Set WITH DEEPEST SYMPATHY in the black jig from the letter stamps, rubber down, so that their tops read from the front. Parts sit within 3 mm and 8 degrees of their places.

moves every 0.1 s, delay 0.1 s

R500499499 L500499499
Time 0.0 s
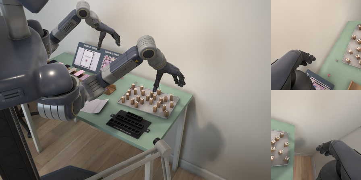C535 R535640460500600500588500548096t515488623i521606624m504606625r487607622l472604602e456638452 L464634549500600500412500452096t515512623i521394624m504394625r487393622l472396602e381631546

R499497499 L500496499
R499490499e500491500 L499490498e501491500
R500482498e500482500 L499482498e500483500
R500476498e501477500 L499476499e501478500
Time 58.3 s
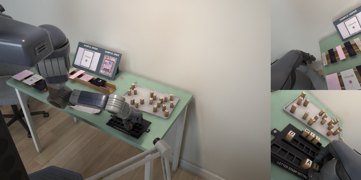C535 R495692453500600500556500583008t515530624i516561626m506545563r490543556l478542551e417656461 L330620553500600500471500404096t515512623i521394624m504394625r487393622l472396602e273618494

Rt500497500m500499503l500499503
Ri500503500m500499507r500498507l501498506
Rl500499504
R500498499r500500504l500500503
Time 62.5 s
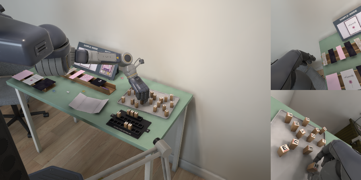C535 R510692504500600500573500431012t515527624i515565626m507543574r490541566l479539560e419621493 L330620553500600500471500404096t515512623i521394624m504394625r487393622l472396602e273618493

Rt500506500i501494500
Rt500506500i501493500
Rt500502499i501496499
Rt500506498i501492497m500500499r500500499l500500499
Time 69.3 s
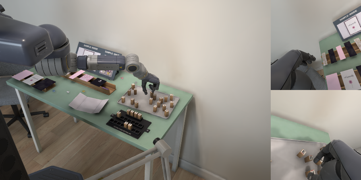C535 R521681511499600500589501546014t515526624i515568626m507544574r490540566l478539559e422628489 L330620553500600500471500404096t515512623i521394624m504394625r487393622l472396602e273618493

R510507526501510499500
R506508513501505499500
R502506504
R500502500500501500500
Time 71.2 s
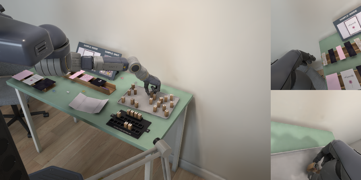C535 R524692521500600500594500533009t515529624i516563626m507544574r490540566l478539559e426628490 L330620553500600500471500404096t515512623i521394624m504394625r487393622l472396602e273618493

Rt499504500i500493500
Rt500501500i500496499
Rt501506498i501492497m500500499r500500499
Rt501511496i502489495m500500497r500500497l501501498
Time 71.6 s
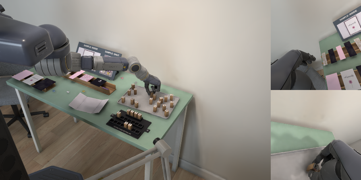C535 R524692521500600500594500533005t515531625i516559627m507544574r490540566l478539559e426628490 L330620553500600500471500404096t515512623i521394624m504394625r487393622l472396602e272618493

R500499498t501513496i502488496
R500493498t501513496i502488496m500500497r500500497l501501497
R499486497m500500497r500500497
R493478491500496500500m500500497r500500497l500500498
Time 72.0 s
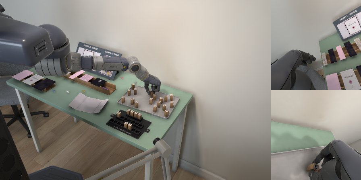C535 R524691520500600500594500533004t515532624i516558626m507544571r490540563l479540557e426628490 L330620553500600500471500404096t515512623i521394624m504394625r487393622l472396602e272618493

R485474482500492500500m500500497r500500497l500500498
R476477471500489501500
R470484462500486501500m500500497r500501497l500501498e476508491
R467491459500484500500e477513487
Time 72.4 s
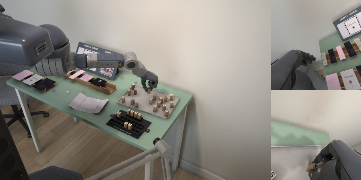C535 R518681513500600500590500543004t515532624i516558626m507544567r490540560l479540554e419627490 L330620553500600500471500404096t515512623i521394624m504394625r487393622l472396602e272618493

R466497458500483500500m500500497r500501498l500501498e480518483
R466500457500482501500
R466501457500483501500m500501498r499501498l500501498
R466503457500483501500e489521478
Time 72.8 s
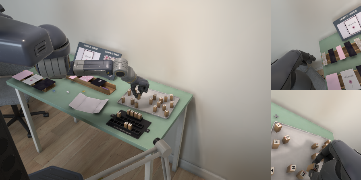C535 R503679495501600500577499564004t515532624i516558626m507544564r490541557l478541552e409635482 L330620553500600500471500404096t515512623i521394624m504394625r487393622l472396602e273618493

R467505458500483501500e491519479
R470509461500485501500e493516480
R474512467500487501500e494512483
R484514478500492501500
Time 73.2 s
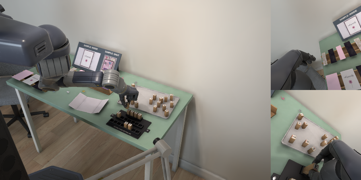C535 R489681478501600501559499581004t515532624i516558626m507545563r490542556l478542551e404643472 L330620553500600500471500404096t515512623i521394624m504394625r487393622l472396602e273618494

R493514489499496501500
R498509496
hold
R500501499500500501500
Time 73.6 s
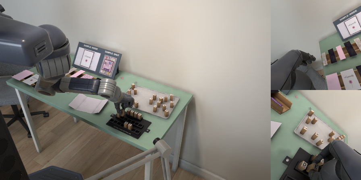C535 R485685472501600500552500585004t515532624i516558626m507545563r490542556l478542551e403645469 L330620553500600500471500404096t515512623i521394624m504394625r487393622l472396602e273618494

hold
R501500499500501501500
R501502499500503500500
R500505500500504500500
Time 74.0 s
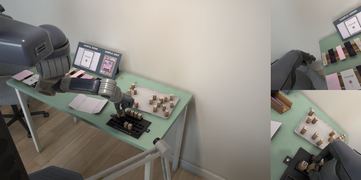C535 R485686472500600500552500585004t515532624i516558626m507545563r490542556l478542551e403645469 L330620553500600500471500404096t515512623i521394624m504394625r487393622l472396602e273618494

R500506500500503500500
R501507499
R501508499
R501509499
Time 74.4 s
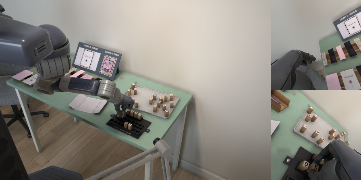C535 R485688472500600500556500583004t515532624i516558626m507545563r490542556l478542551e401643470 L330620553500600500471500404096t515512623i521394624m504394625r487393622l472396602e273618494

R500508499
R500506499
hold
R500501499
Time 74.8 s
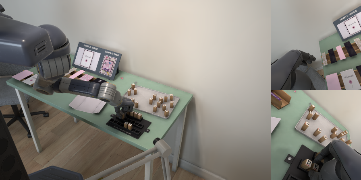C535 R485692472500600500556500583004t515532624i516558626m507545563r490542556l478542551e401644469 L330620553500600500471500404096t515512623i521394624m504394625r487393622l472396602e273618494

hold
hold
Rt502509498i501490497r500501500
Rt500503499i500497499
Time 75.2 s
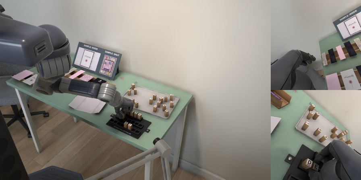C535 R485692472500600500556500583004t515532624i516558626m507545563r490542556l478542551e401644469 L330620553500600500471500404096t515512623i521394624m504394625r487393622l472396602e273618494

Rt500499500i500501500r500499500
Rt500498500i500502500r500499500
R501500499t500497500i500503500
Rt500496500i500504500
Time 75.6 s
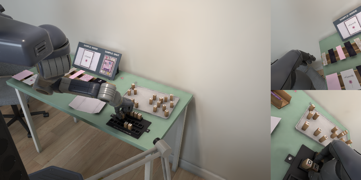C535 R485692472500600500556500583007t515530624i516560626m507545563r490541556l478542551e401644469 L330620553500600500471500404096t515512623i521394624m504394625r487393622l472396602e273618494

Ri499506499m500498503r500499502l500498504
Rt500499500i499504499m500499503r500499506l500499503
Rt500501500m500499507r500499505l501498506
Rl501499504
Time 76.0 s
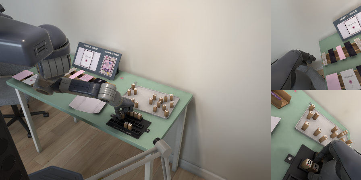C535 R485692472500600500556500583012t515527624i515565625m507544566r490540560l478540554e401644469 L330620553500600500471500404096t515512623i521394624m504394625r487393622l472396602e273618494

R500499499r500501504l500500503
R500494499m499500502l500500502
R500488499m499500502
R501480500r500500502
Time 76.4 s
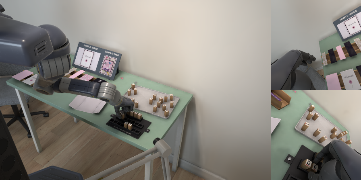C535 R485690472500600500556500583011t515528624i515566625m506543571r490541564l478540558e401644469 L330620553500600500471500404096t515512623i521394624m504394625r487393622l472396602e273618494

R502476503501499500500m500500502l501500501
R505480513501495500500m500500502r500499501
R508487523500491500500e514506501
R511494533500487500500e518507502
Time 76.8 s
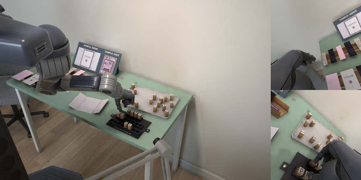C535 R486681476500600500552500586011t515528624i515566625m506543573r490541566l479539559e403645470 L330620553500600500471500404096t515512623i521394624m504394625r487393622l472396602e273618494

R513498539500484500500e523507503
R513500542500483500500e525504506
R513500543501483500500e526499510
R513500544501483500500e527496513
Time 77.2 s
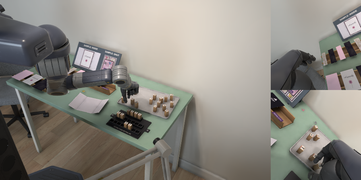C535 R491681494500600499530501595011t515528624i515566625m506543574r490540566l479539559e412647472 L330620553500600500471500404096t515512623i521394624m504394625r487393622l472396602e273618494

R514500543501482500500e527493515
R514501543501482500500e528490515
R513501542501483499500e527488515
R512503539501485499500e525488513
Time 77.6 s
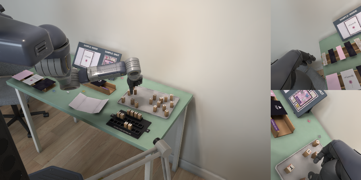C535 R497681513499600499503501600011t515528624i515566625m506543574r490540566l479539559e425644478 L330620553500600500471500404096t515512623i521394624m504394625r487393622l472396602e273618493

R511505534501487500500e524489510
R507507523501491500500
R504508512501495500500
R501505504
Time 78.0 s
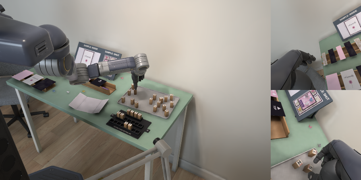C535 R500684526499600499486501599011t515528624i515566625m506543574r490540566l479539559e434640483 L330620553500600500471500404096t515512623i521394624m504394625r487393622l472396602e272618493

R500501500
hold
hold
hold
Re503508492
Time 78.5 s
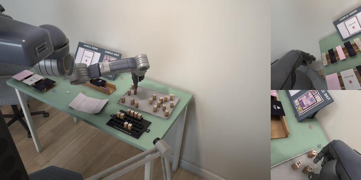C535 R500685527500600500485500599011t515528624i515566625m506543574r490540566l479539559e435640482 L330620553500600500471500404096t515512623i521394624m504394625r487393622l472396602e272618493

R501499499e506517484
Re509520480
Re509518480
Re510516480
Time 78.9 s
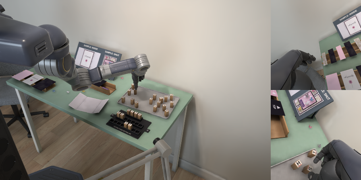C535 R500685527500600500486500599011t515528624i515566625m506543574r490540566l479539559e438646477 L330620553500600500471500404096t515512623i521394624m504394625r487393622l472396602e272618493

Re510515481
Re511513481
R500500499e511511481
Re512510482
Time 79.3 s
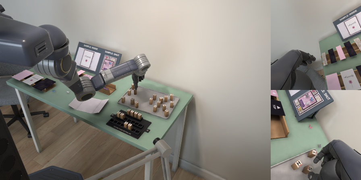C535 R500685527500600500485500599011t515528624i515566625m506543574r490540566l479539559e442652469 L330620553500600500471500404096t515512623i521394624m504394625r487393622l472396602e273618493

Re512509482
Re510506485
hold
hold
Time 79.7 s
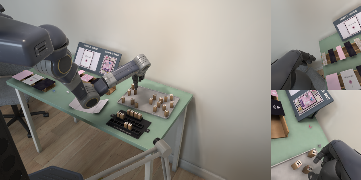C535 R500685527500600500486500599011t515528624i515566625m506543574r490540566l479539559e447656461 L330620553500600500471500404096t515512623i521394624m504394625r487393622l472396602e273618493

hold
R499500500t500498500i500501500
R499500501500500499500
hold
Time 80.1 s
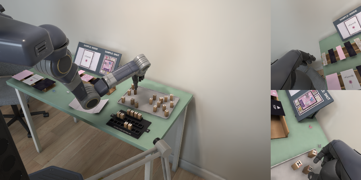C535 R500685527500600500486500599012t515527624i515567625m506543574r490540566l479539559e448656461 L330620553500600500471500404096t515512623i521394624m504394625r487393622l472396602e272618493

hold
hold
R501507498
R501514498
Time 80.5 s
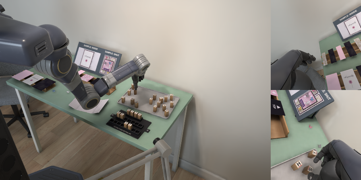C535 R500685527501600500486500599014t515526624i515567625m506543574r490540566l479539559e447656461 L330620553500600500471500404096t515512623i521394624m504394625r487393622l472396602e272618493

R500516498
R500513499
R500508499
hold
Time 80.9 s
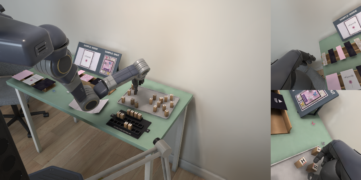C535 R500692527500600500485500599014t515526624i515567625m506543574r490540566l479539559e447657459 L330620553500600500471500404096t515512623i521394624m504394625r487393622l472396602e272618493

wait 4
R500499499
hold
hold
Rt500505500i500497500
Ri500496500
Rt500505500i500496500
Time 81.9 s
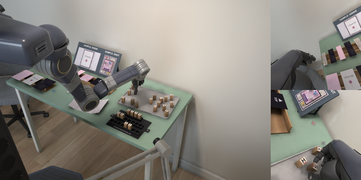C535 R500692527500600500486500599011t515528624i515566625m506543574r490540566l479539559e447657459 L330620553500600500471500404096t515512623i521394624m504394625r487393622l472396602e272618493

Rt500504500i500495500
Rt500504500i500495500
Rt500504500i500495500
Rt500501499i500498499
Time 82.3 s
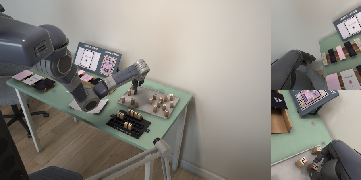C535 R500692527500600500486500599004t515533625i515561626m506543574r490540566l479539559e447657459 L330620553500600500471500404096t515512623i521394624m504394625r487393622l472396602e272618493

Rt501505498i501494498m500500499r500500499
Rt501510497i502491497m500500497r500500497l500500497
Rt501512497i501490497
R500499499i501490497m500500497r500500497
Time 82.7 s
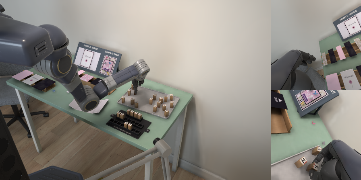C535 R500692527500600500486500599003t515534624i516560625m506543572r490540564l479540558e447657459 L330620553500600500471500404096t515512623i521394624m504394625r487393622l472396602e272618493

Rm500500497r500500497l501501498e507502494
Rm500500497l501501498e512504487
Rm500500497r500500497l500501498e514504485
Re513502485
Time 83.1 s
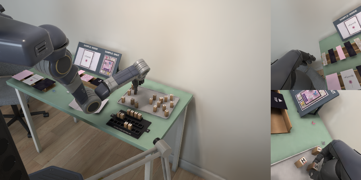C535 R500692527500600500485500599003t515534624i516560625m506544569r490540561l479540555e449658456 L330620553500600500471500404096t515512623i521394624m504394625r487393622l472396602e272618493

Rm500500497r500501497l500500498e514501486
Re514501486
Rm500500497r500501498l500501498e514501486
Re514499487
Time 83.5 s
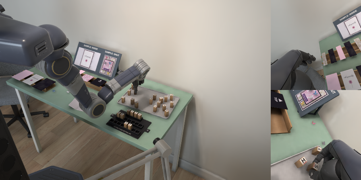C535 R500692527501600500485500599003t515534624i516560625m506544565r490541558l479541553e455659449 L330620553500600500471500404096t515512623i521394624m504394625r487393622l472396602e273618493

Re514498487
Rm500501498r499501499l500500499e515498487
Re516497487
Re516496487
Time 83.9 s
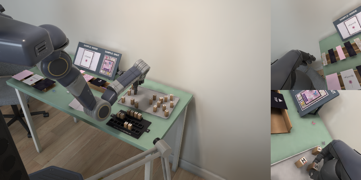C535 R500692527500600500486500599003t515534624i516560625m506544563r490542557l478542551e461659443 L330620553500600500471500404096t515512623i521394624m504394625r487393622l472396602e273618493

Rr500501499e516495488
Re517494488
Re518493488
Re518491488
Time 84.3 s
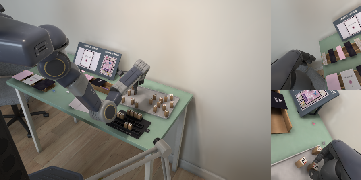C535 R500692527501600500486500599003t515534624i516560625m506545562r490542556l478541551e468657438 L330620553500600500471500404096t515512623i521394624m504394625r487393622l472396602e273618493

Re519490488
Re520488488
Re520487489
Re520485490
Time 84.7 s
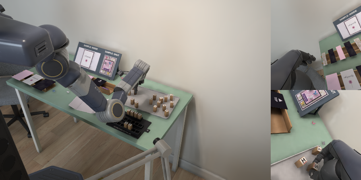C535 R500692527501600500485500599003t515534624i516560625m506545562r490543556l478541551e476653432 L330620553500600500471500404096t515512623i521394624m504394625r487393622l472396602e273618493

Re521483491
Re521481491
Re521479493
Re520478494
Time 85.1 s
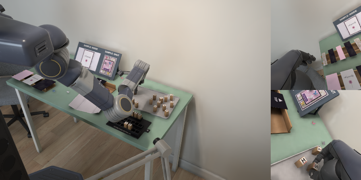C535 R500692527501600500485500599003t515534624i516560625m506545562r490543556l478541551e485645428 L330620553500600500471500404096t515512623i521394624m504394625r487393622l472396602e273618493

R500494499e515483496
R499488498500499500500e508490498
R495480491500496500500e504494493
R491474482500492500500e503495486
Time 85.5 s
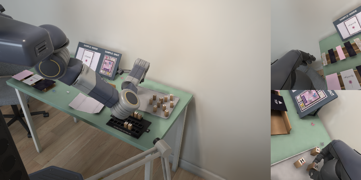C535 R500688526501600500484500599003t515534624i516560625m506545562r490543556l478541551e491638425 L330620553500600500471500404096t515512623i521394624m504394625r487393622l472396602e273618493

R486476471500488500500e501498477
R482483462500484501500e497501471
R479489457500482501500e492503469
R478494456500482501500e489503470
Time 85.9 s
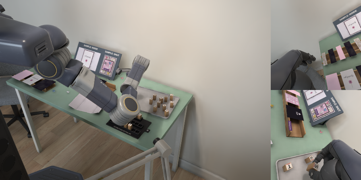C535 R494680513500600500465500594003t515534624i516560625m506545562r490543556l478541551e491637416 L330620553500600500471500404096t515512623i521394624m504394625r487393622l472396602e272618494

R478498456500482500500e488503471
R478500456499481500500e488503472
R478500456499481501500e487502474
R479501457500482501500e486501474
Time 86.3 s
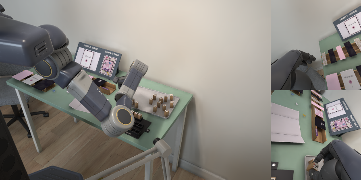C535 R485679494501600500441500581003t515534624i516560625m506545562r490543556l478541551e486639402 L330620553500600500471500404096t515512623i521394624m504394625r487393622l472396602e273618493

R479503457500482500500e487496473
R479505457499481500500e490490472
R482506464499484500500e509465472
R487509473499488501500e523448477
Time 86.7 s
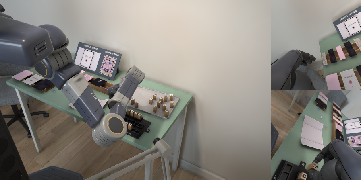C535 R476680476501600501422500562003t515534624i516560625m506545562r490543556l478541551e480637389 L330620553500600500471500404096t515512623i521394624m504394625r487393622l472396602e273618494

R490511477499491501500e522449485
R493512484500494501500e514465493
R496513491e509480499
R499509496500499500500e506490502
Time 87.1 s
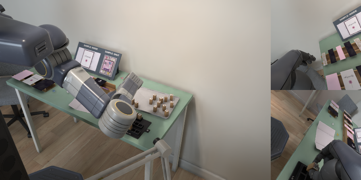C535 R472685467500600500415500553003t515534624i516560625m506545562r490543556l478541551e488618382 L330620553500600500471500404096t515512623i521394624m504394625r487393622l472396602e273618494

hold
R500500499
hold
hold
R500501499
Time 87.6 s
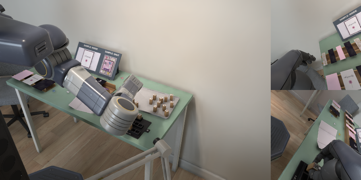C535 R472687467500600500415500552003t515534624i516560625m506545562r490543556l478541551e490615383 L330620553500600500471500404096t515512623i521394624m504394625r487393622l472396602e273618494

R500504499500502500500e502496500
R500506499e504494502
R500508499e504495502
R500508499e503498503
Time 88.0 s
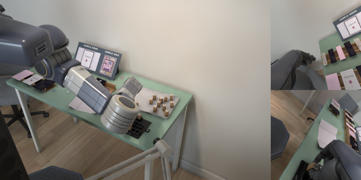C535 R472689467500600500416500554003t515534624i516560625m506545562r490543556l478541551e491614383 L330620553500600500471500404096t515512623i521394624m504394625r487393622l472396602e273618494

R499507500
R499504500
hold
R500500499
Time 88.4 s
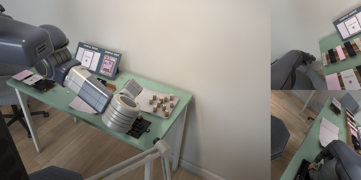C535 R472691467500600500416500554003t515534624i516560625m506545562r490543556l478541551e491614384 L330620553500600500471500404096t515512623i521394624m504394625r487393622l472396602e273618494

hold
Rt502509497
Rt501504499i501496499
Rt500499500i500501500
Rt500498500i500502500
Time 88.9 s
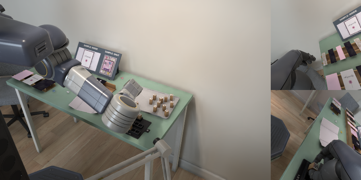C535 R472691467500600500416500554004t515534624i516560625m506545562r490543556l478541551e491614384 L330620553500600500471500404096t515512623i521394624m504394625r487393622l472396602e273618494

R500499499t500497500i500503500
Rt500496500i500504500
Rt500496500m500500502r500498502l500499501
Rm500499507r500498506l501498505
